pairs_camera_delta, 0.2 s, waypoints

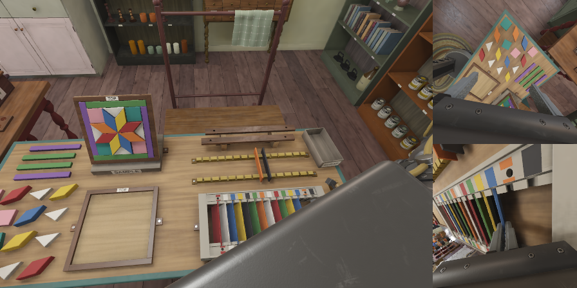R 318 264 771, -59 52 61, 80 30 51, 5. L -694 47 406, -1 61 79, -55 -66 50, 110. Camera 803, 3 -60 -80

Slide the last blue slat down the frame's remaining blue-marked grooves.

R: position x=+0 y=+0 z=+0 rotation rx=+0.1 ry=-0.2 rz=+0.3 grip=+15 | L: position x=-1 y=+1 z=+2 rotation rx=+0.0 ry=-0.1 rz=-0.2
